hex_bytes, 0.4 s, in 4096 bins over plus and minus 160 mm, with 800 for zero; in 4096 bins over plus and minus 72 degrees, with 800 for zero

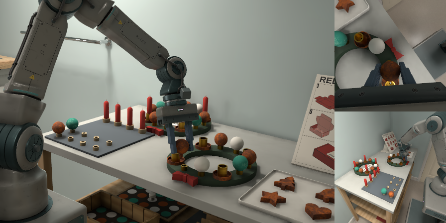R 55 410 1048, 17 92 -34, -91 1 -42, 42. Base. Camera 491, 1 28 96, 100 -3 0

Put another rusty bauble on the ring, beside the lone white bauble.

83E7B48A27F4804827A87800800800
